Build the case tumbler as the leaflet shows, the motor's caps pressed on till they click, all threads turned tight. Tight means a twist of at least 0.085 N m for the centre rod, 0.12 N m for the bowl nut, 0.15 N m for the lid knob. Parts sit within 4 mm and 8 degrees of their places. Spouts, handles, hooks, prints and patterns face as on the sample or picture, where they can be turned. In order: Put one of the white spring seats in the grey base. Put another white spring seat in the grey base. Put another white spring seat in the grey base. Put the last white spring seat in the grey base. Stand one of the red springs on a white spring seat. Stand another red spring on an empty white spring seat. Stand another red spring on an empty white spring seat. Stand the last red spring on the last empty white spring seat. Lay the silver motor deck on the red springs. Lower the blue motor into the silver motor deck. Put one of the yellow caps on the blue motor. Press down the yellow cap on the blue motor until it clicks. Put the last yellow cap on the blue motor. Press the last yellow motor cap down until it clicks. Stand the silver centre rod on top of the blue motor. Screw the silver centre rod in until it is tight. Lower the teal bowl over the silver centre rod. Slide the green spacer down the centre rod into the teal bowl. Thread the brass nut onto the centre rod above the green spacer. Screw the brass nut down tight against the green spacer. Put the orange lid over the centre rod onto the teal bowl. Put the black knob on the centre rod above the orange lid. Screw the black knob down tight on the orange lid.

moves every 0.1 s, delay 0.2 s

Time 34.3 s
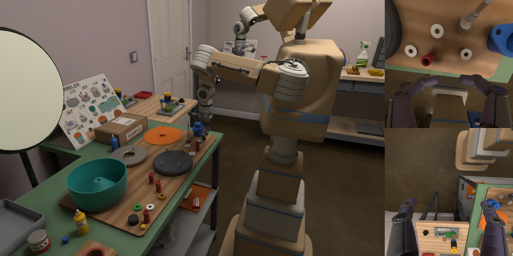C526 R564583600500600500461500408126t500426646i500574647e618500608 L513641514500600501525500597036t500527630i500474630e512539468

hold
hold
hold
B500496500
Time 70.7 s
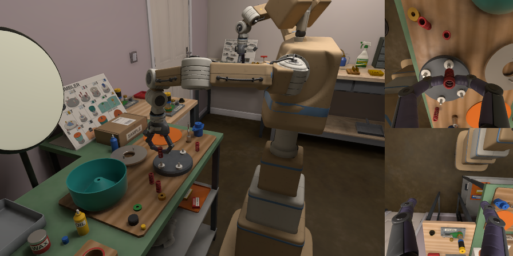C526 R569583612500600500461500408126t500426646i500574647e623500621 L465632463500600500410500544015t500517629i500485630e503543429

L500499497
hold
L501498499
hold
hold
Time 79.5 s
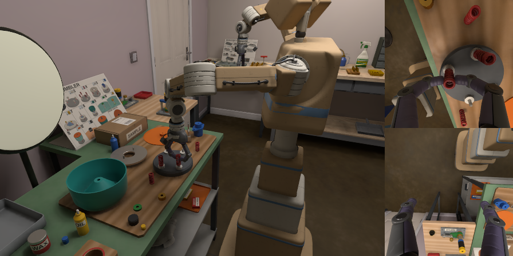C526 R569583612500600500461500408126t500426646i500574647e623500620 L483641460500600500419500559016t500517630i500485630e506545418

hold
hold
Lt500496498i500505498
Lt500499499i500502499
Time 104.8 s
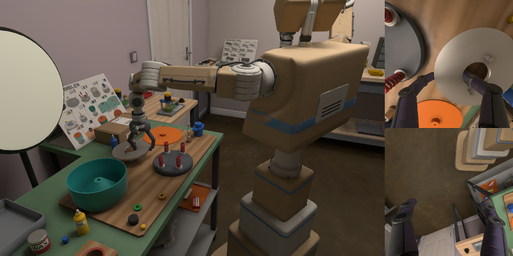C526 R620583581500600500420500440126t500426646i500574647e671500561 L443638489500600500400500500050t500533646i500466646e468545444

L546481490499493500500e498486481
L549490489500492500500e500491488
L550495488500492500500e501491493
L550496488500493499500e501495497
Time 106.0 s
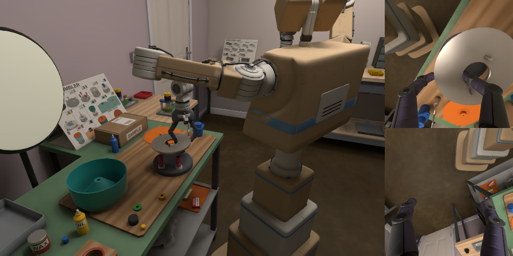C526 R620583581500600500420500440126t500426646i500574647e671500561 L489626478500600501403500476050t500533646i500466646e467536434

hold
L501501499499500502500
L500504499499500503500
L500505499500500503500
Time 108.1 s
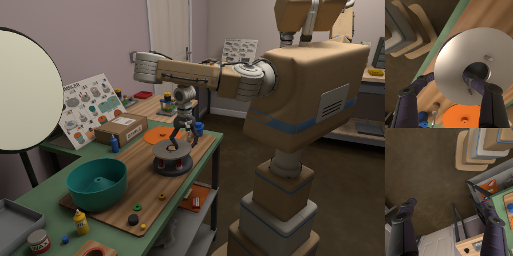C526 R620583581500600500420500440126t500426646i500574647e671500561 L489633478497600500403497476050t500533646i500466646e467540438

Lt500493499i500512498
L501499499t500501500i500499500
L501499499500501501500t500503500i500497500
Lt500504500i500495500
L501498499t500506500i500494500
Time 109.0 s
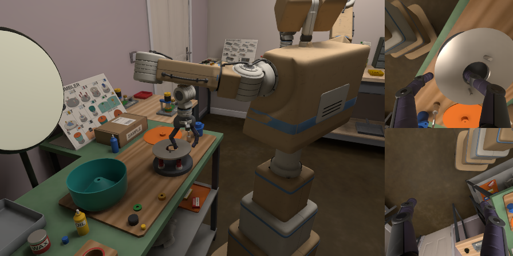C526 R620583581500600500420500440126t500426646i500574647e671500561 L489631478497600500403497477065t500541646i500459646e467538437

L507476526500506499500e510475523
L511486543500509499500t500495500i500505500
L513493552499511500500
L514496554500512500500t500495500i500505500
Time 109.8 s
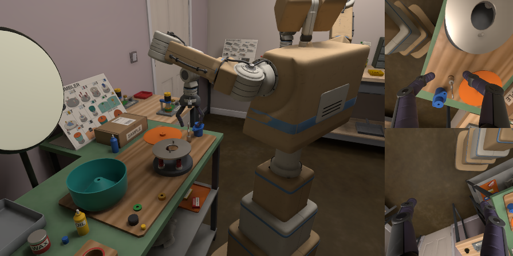C526 R620583581500600500420500440126t500426646i500574647e671500561 L497620510499600499400499502053t500535646i500465646e481528467

L512505551501512500500t500501500i500499500
L511513547501511500500i500493502
L508520538501509500500
L505524527501506500500
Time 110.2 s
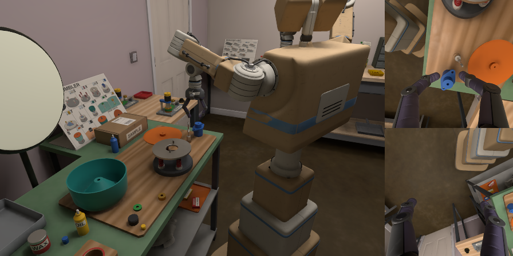C526 R620583581500600500420500440126t500426646i500574647e671500561 L503621534500600499402500520042t500530645i500471646e498533486

L503520517501504500500
L502512510
L500505503501501501500
hold
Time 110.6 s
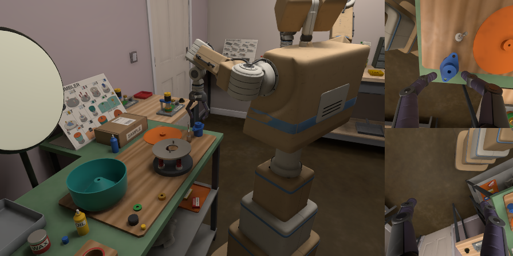C526 R620583581500600500420500440126t500426646i500574647e671500561 L505630545500600499404501528048t500533646i500468647e509542494

hold
hold
hold
hold
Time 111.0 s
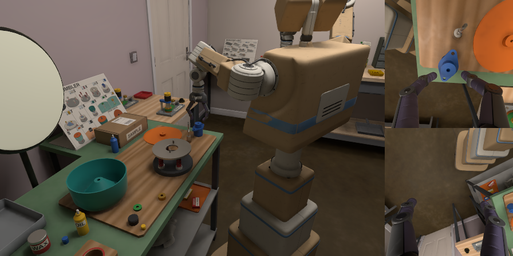C526 R620583581500600500420500440126t500426646i500574647e671500561 L505631546500600500404500529048t500533646i500468647e510542494

hold
L500498496
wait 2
L500499497
hold
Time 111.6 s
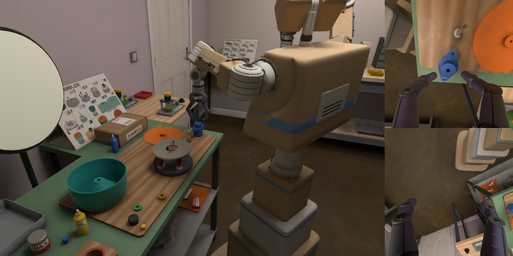C526 R620583581500600500420500440126t500426646i500574647e671500561 L505631546500600500404500529048t500533646i500468647e509542493

L500502497
L501508497
L501513498
L500515498
L500514498
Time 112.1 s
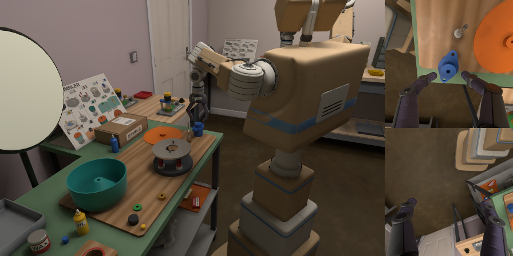C526 R620583581500600500420500440126t500426646i500574647e671500561 L505634546500600499404500529048t500533646i500468647e509544494

L500510497
L500505497
hold
hold
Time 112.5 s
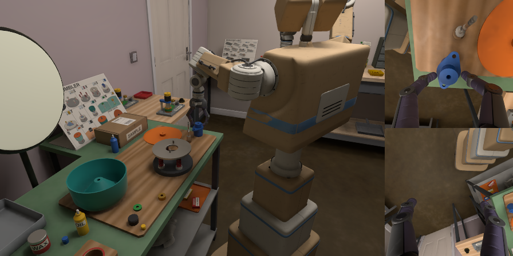C526 R620583581500600500420500440126t500426646i500574647e671500561 L505639546500600499404500529048t500533646i500468647e510548494

Lt500495500i500505500
hold
Li500505500
Lt500495500i500505500
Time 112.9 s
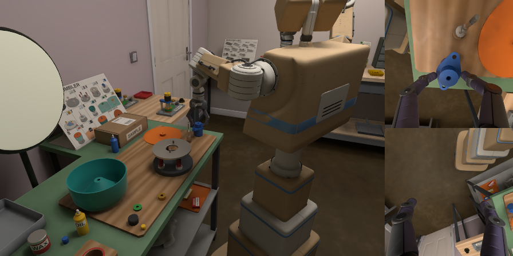C526 R620583581500600500420500440126t500426646i500574647e671500561 L505640546500600500404500529042t500530646i500471647e510548494

Li500505500
Lt500496500i500505500
Lt500499500i500502499
Lt500492498i500513496
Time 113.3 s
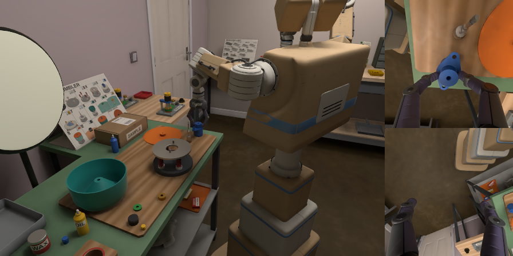C526 R620583581500600500420500440126t500426646i500574647e671500561 L505639546500600500404500529034t500525646i500475647e510548494

Lt500484494i500525490
Lt500478492i500533486
L500497498i500532486
L500491498t500479492i500532486
L500482497
L498467494
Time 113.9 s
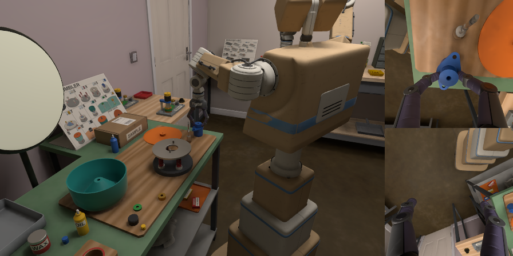C526 R620583581500600500420500440126t500426646i500574647e671500561 L505639546500600499404500529031t500524645i500476646e510547494

L497452490501499500500
L496446486500497499500e488461487
L494448483500496499500e489463485
L491454475499495500500e483469479
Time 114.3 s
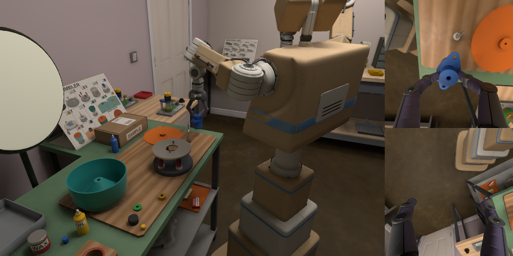C526 R620583581500600500420500440126t500426646i500574647e671500561 L504621543500600500404500527031t500524645i500476646e504534490

L488461467499493500500e477473473
L483475458500491500500e472476467
L481487452500490499500e468483461
L480495449499490499500e469492461
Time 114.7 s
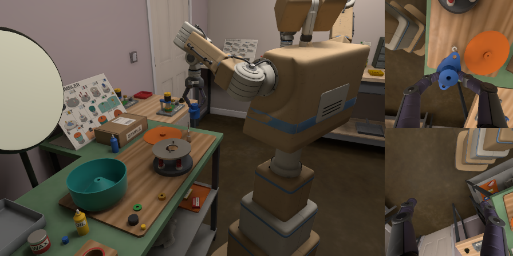C526 R620583581500600500420500440126t500426646i500574647e671500561 L499606530499600501401499517031t500524645i500476646e493521477

L480498448499489499500e470497459
L480499448499489500500e473500458
L480499449499489500500e477502457
L480499449499489500500e480504455
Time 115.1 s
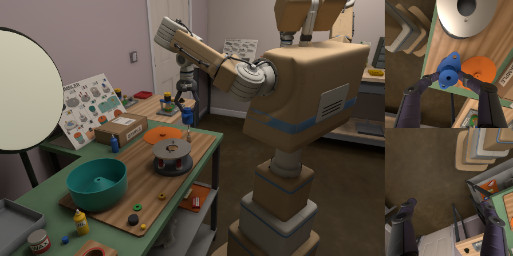C526 R620583581500600500420500440126t500426646i500574647e671499561 L490606509500600501400500501031t500524645i500476646e480519458

L480500450500489500500e484505455
L480500451500489500500e489502454
L481502453499490500500e493501457
L486508462499492499500e495507468
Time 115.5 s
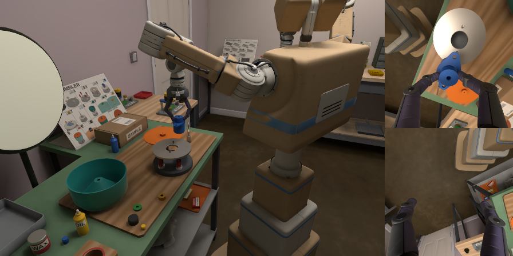C526 R620583581500600500420500440126t500426646i500574647e671500561 L481607487499600501401500485031t500524645i500476646e472520436

L490513473499494500500e495511478
L495513484e496510490
L499509493e497507498
L501503498500500500500e499503502
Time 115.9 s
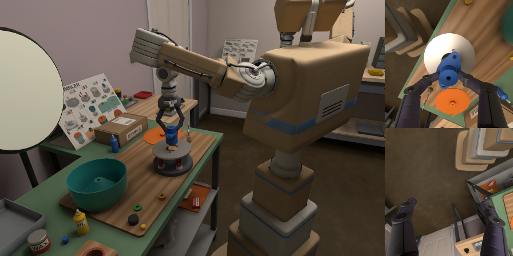C526 R620583580500600500420500440126t500426646i500574647e671500561 L475612475500600500403500476031t500524645i500476646e470525425

Le500500502
hold
hold
hold
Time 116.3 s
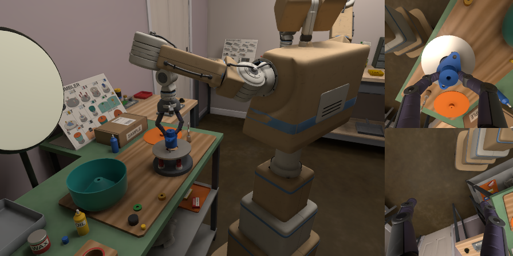C526 R620583581500600500420500440126t500426646i500574647e671499561 L475614474500600500403500476031t500524645i500476646e469525425

hold
L502497500
L502497501
L502497501
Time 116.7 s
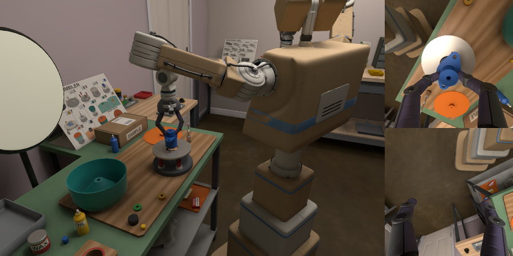C526 R620583581500600500420500440126t500426646i500574647e671499561 L475614475500600500403500476031t500524645i500476646e469525425

hold
hold
L501501499500499500500
L500505499500498500500
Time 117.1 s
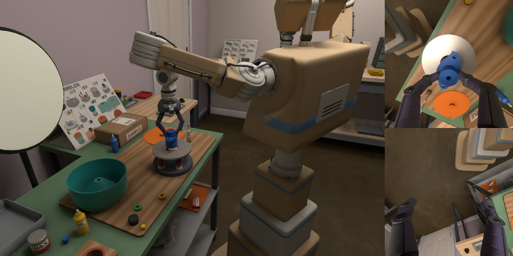C526 R620583581500600500420500440126t500426646i500574647e671499561 L476614475500600500403500476031t500524645i500476646e469525425

L500508499
L501509500
L502511500
L501513499
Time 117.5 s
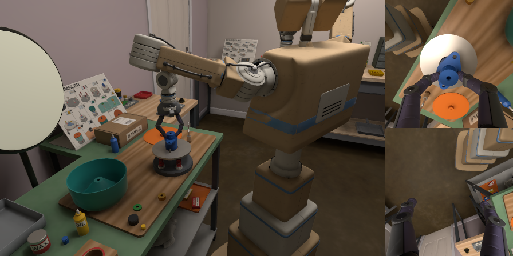C526 R620583581500600500420500440126t500426646i500574647e671499561 L475618475500600500403500474031t500524645i500476646e469528426

L501514499
L501513500
L501509499
L501505499e498509501
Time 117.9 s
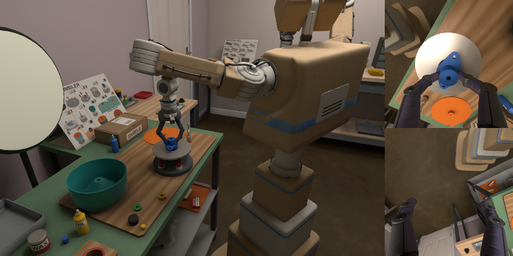C526 R620583581500600500420500440126t500426646i500574647e671499561 L475626475500600500403500474031t500524645i500476646e468531428

L502501499
hold
hold
L501499500t500489497i500517495
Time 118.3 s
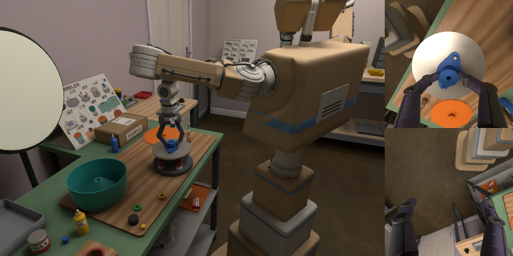C526 R620583581500600500420500440126t500426646i500574647e671500561 L476628475500600500403500474031t500524645i500476646e467534428

Lt500500499i500501500
Lt500502500i500498500
Lt500504500i500496500
Lt500504500i500496500
L501497498500501500500
L501490497i500498500
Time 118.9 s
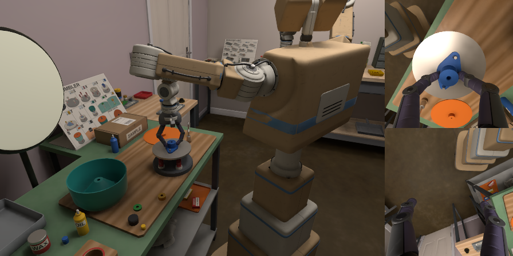C526 R620583581500600500420500440126t500426646i500574647e671500561 L476628475500600500403500474039t500528646i500473647e467534428

L501483495500502500500i500498500
L503479491500504500500t500501500
L504478487500505500500
L504482488500504500500
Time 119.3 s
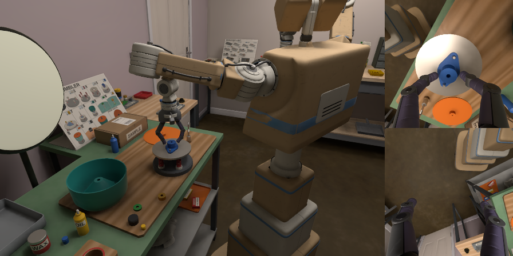C526 R620583581500600500420500440126t500426646i500574647e671500561 L476622473500600500403500478043t500530646i500470647e468531424

L503488491500503500500
hold
L501497498499501500500
hold
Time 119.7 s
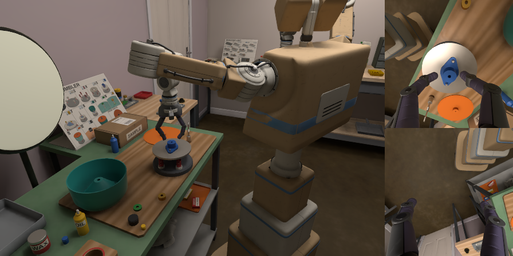C526 R620583581500600500420500440126t500426646i500574647e671500561 L477617469500600501402500482044t500530646i500470647e468530420

hold
hold
B498506504
B495516511
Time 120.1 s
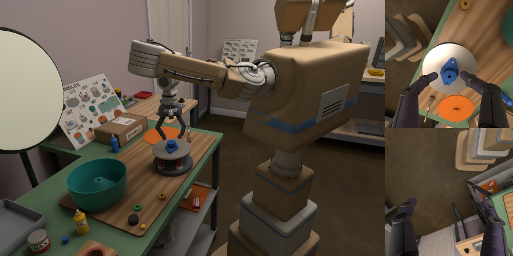C526 R620583581500600500420500440126t500426646i500574647e671500561 L477617469500600500401500483044t500530646i500470647e468530420

B491526519
B488535527
B485543533
B483547536
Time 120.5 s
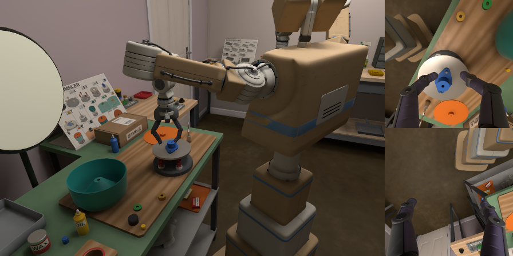C526 R608583573500600500423500436126t500426646i500574647e659499556 L471616454500600500403500477044t500530646i500470647e465530403

B482550538
B482551538
B483548536
B484543533
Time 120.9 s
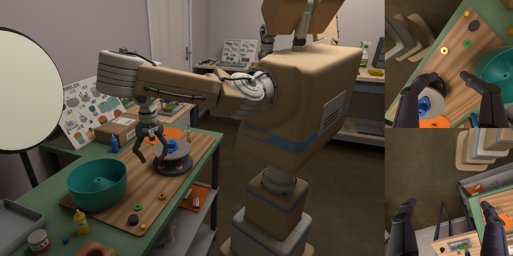C526 R584583554500600500431500428126t500426646i500574647e637500543 L461617421500600500406500467044t500530646i500470647e461530370

B487535527
B491527520
B495516512
hold
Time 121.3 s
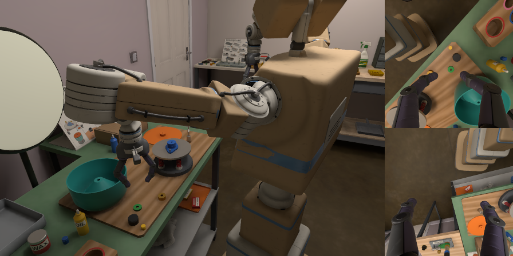C526 R567583538500600500437500422126t500426646i500574647e621500532 L456617395500600500409500459044t500531646i500470647e460530346

hold
hold
hold
hold
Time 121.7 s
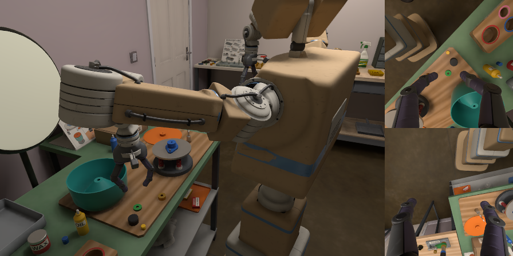C526 R566583538500600500438500422126t500426646i500574647e620500531 L456616393500600500409500458044t500531646i500470647e460530343

hold
hold
hold
L502506499t500493500i500508500
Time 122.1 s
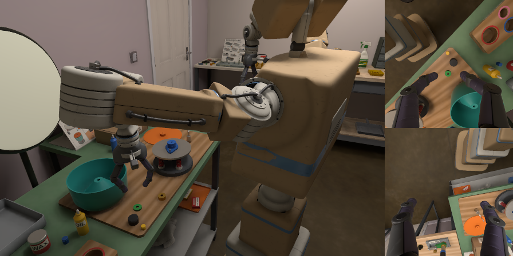C526 R566583537500600500438500422126t500426646i500574647e620500531 L456617393500600500409500458044t500531646i500470647e460530343

L503514497500501500500t500498500i500504499
L504523494500502500500t500491498i500514496
L505529494501503500500t500496500i500505500
L505531494500503500500
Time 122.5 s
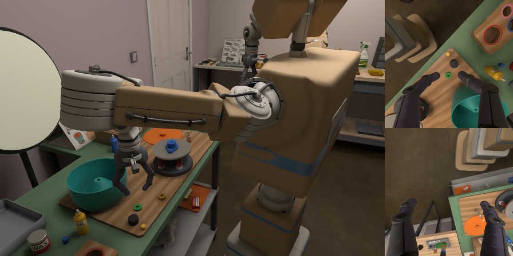C526 R566583537500600500438500422126t500426646i500574647e620500531 L456623392500600500408500460033t500526645i500476646e459533343

L505531494500503501500t500498501i500500502
L505531494500503501500t500498500i500504499
L505527494501503500500t500489497i500517494e499523498
L504520495t500497500i500505499e500521497
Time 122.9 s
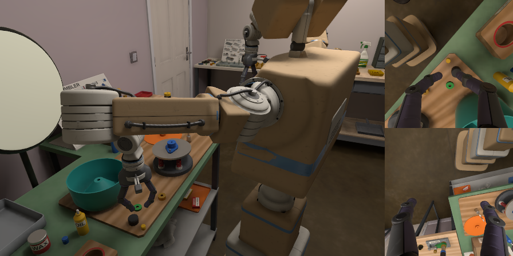C526 R566583537500600500438500422126t500426646i500574647e620500531 L458637389500600499407500464025t500521646i500480646e457541344

L503512496t500492498i500511497e500512498
L502504499500501501500t500505502i500491503e499504501
Li500491503
L501499500500500500500i500490503
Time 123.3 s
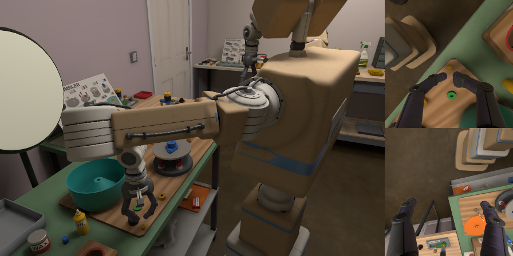C526 R566583537500600500438500422126t500426646i500574647e620499531 L459644388500600500406500466008t500515644i500490644e457546342

hold
L501500499
L501504499
L500510500
